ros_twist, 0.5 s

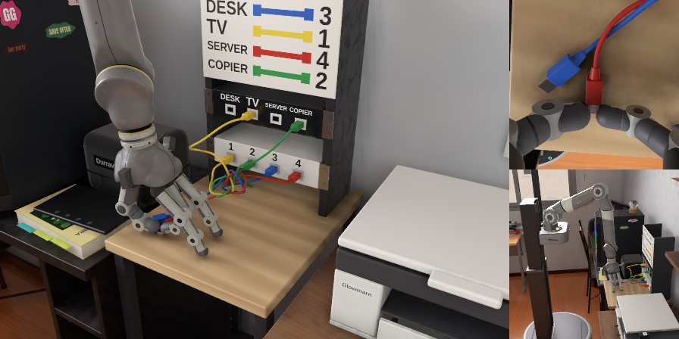R 472 -182 11, 6 -12 -99, 20 -97 13, 5, tips 0 -16 157, 30 96 175, 0 12 159, -30 96 175. Camera -58 -725 495, 76 49 -44, 54 -84 0

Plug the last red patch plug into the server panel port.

twist: {linear: {x: -0.107, y: -0.056, z: 0.006}, angular: {x: 0.00, y: 0.04, z: -0.26}}
gripper: {position: 0.000}
thumb: {thumb_x: 0.000, thumb_y: 0.000, thumb_z: 0.000}
index: {index_x: 0.000, index_y: 0.000, index_z: 0.000}
middle: {middle_x: 0.000, middle_y: 0.000, middle_z: 0.000}
ring: {ring_x: 0.000, ring_y: 0.000, ring_z: 0.000}
